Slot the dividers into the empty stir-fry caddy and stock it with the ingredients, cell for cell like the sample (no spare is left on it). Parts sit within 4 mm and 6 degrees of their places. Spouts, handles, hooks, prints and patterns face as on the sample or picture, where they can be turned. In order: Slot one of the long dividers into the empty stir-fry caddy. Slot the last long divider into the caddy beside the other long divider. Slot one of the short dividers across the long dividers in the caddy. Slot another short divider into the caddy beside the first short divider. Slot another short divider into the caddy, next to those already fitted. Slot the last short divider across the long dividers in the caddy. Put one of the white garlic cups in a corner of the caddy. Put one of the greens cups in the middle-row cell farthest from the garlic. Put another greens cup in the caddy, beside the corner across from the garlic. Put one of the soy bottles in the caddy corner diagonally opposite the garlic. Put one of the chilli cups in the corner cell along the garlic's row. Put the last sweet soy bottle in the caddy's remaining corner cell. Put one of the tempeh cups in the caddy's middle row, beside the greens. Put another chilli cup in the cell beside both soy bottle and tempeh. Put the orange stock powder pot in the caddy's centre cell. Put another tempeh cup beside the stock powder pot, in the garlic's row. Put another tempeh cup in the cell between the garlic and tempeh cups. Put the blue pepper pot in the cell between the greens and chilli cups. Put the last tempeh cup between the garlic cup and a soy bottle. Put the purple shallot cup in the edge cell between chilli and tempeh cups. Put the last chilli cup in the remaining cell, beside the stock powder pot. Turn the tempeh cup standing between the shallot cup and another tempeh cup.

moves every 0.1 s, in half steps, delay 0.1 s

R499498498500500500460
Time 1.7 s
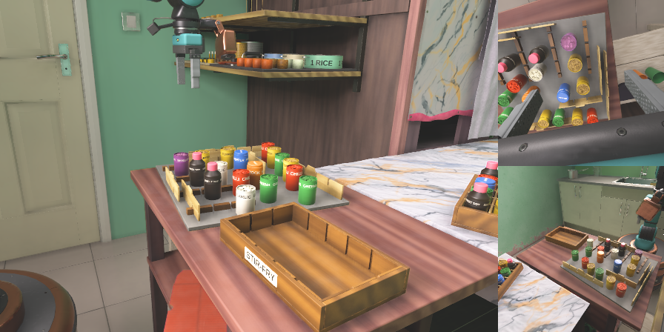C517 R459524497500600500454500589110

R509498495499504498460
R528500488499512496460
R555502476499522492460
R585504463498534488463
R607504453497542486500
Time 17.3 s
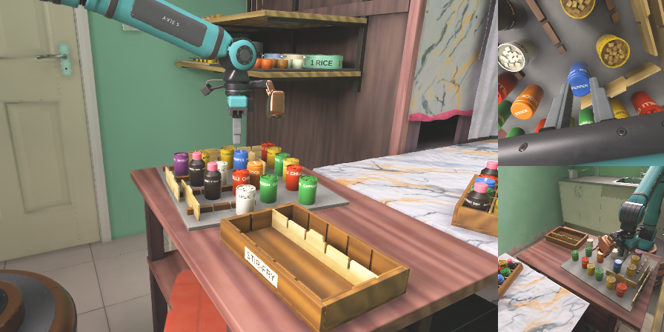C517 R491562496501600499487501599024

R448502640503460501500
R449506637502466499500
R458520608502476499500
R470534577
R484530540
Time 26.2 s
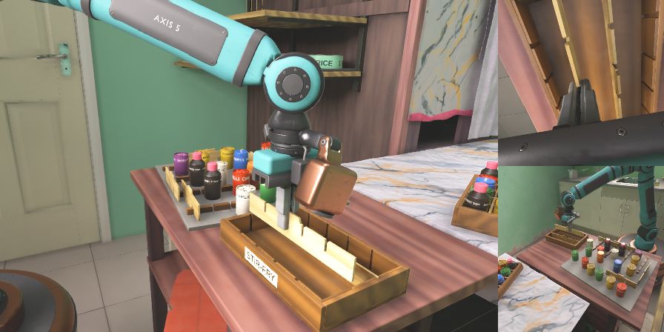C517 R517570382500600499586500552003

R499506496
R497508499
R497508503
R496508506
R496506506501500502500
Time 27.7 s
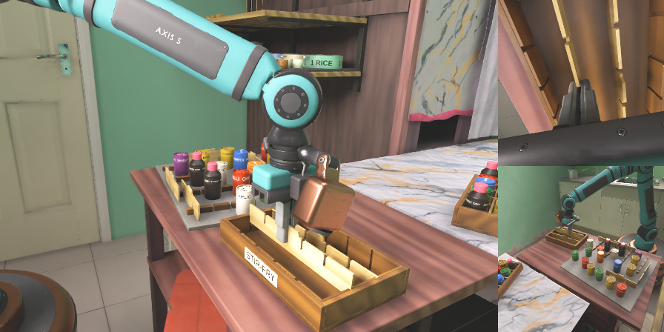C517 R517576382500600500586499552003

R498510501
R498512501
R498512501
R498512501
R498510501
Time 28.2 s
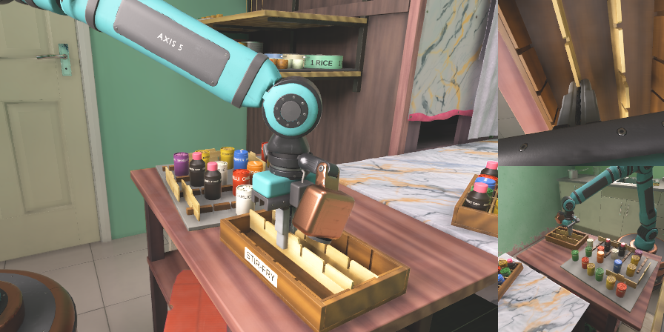C517 R517579382500600500586499552003

R498512501
R498510501
hold
hold
R498500501500500500513
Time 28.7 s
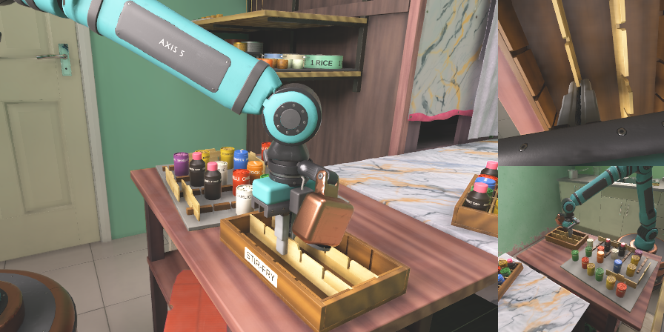C517 R517581382500600501586499551003

hold
hold
hold
R498494501
R498478501
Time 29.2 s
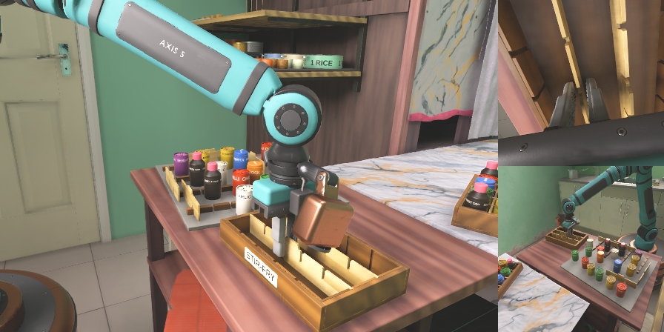C517 R517582382500600501586500551016

R498458501
R496422501
R490396508498500501508
R467400533498502501500
R441422561500504500500
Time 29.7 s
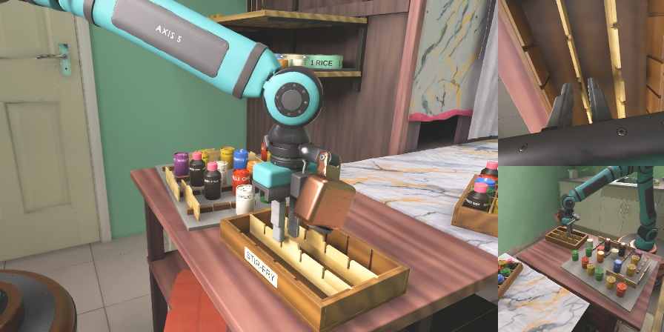C517 R516572382500600500586500551024

R418454585500506500500
R405476596500508500500
R400488600500510500500
R398496602500510500500
R400496601500510500500
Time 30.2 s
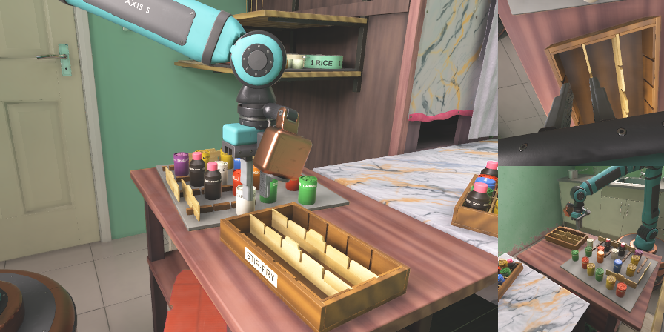C517 R502562398500600500588500548024

R400498601500510500500
R400498601500510500500
R398498602500510500500
R400504600500508500500
R403510596500508500500
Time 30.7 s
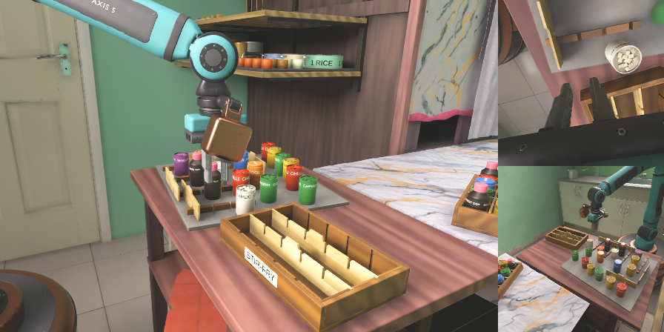C517 R483562418501600499591500541024

R422522579
R444530556503504501500
R468526530
hold
hold
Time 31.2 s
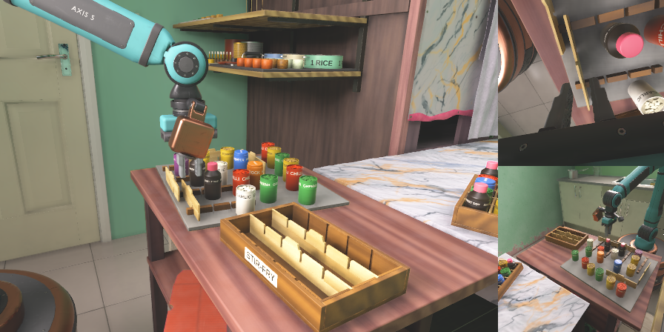C517 R469567433500600499593500538024

R498500501
hold
hold
hold
R498518501500500500494
R498538501
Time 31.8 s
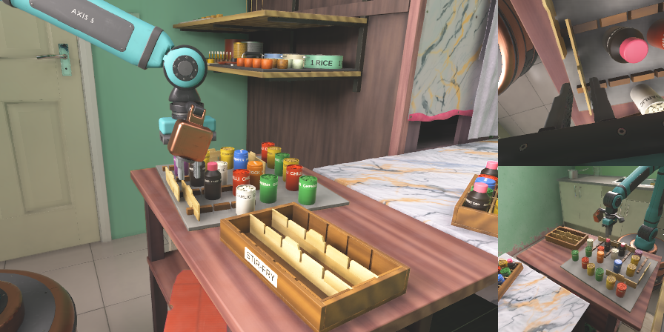C517 R468568434500600500593500538024

R500554500
R500556500
R500546500
R498536501
R498522501
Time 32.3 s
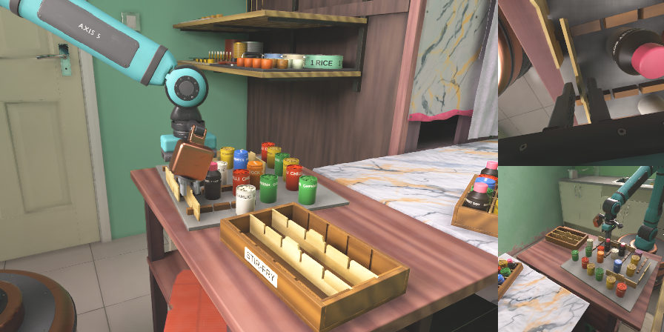C517 R468578434500600500593500538018

R498512501499500498482
hold
hold
R497500499500500500500
R497496499
R497482499
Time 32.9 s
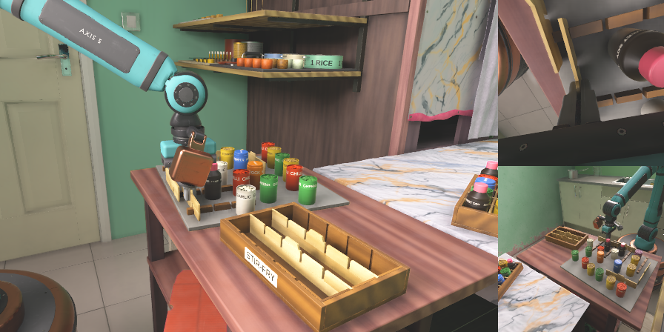C517 R468580434500600500593500538003

R499462498
R510434488500494500500
R525414474500486500500
R550424450500466500500
R570448428500448500500
